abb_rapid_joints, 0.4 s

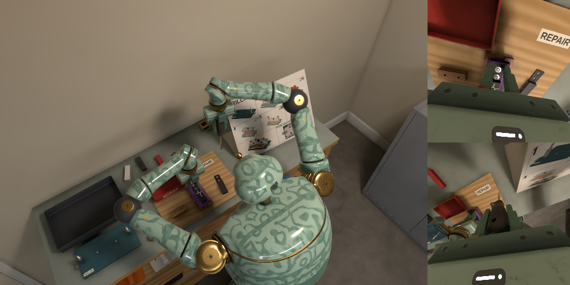R joints 149 17 -104 77 -92 123 -151, 512 -76 249, 0 1 -100, -24 -97 -1, 33. L joints 126 34 -98 115 -107 104 46, 459 112 56, 1 0 -100, -2 -100 0, 21. Torso joints 190. Base. Camera -222 366 1269, 53 -29 -79, -55 -83 -6
T_ROB_R: MoveAbsJ [149.0,16.8,-104.2,76.7,-91.9,122.8,-150.8], vmax, fine, tool0;
T_ROB_R: g_MoveTo 33.1;
T_ROB_L: MoveAbsJ [125.7,33.5,-98.2,114.8,-106.6,103.8,46.1], vmax, fine, tool0;
T_ROB_L: g_MoveTo 21.4;
Set_torso [189.5];
Set_base [0.0,0.0,0.0];

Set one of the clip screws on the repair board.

T_ROB_R: g_MoveTo 0.0;
T_ROB_L: MoveAbsJ [125.7,33.5,-98.2,115.2,-107.0,103.6,46.6], vmax, fine, tool0;
T_ROB_L: g_MoveTo 16.4;
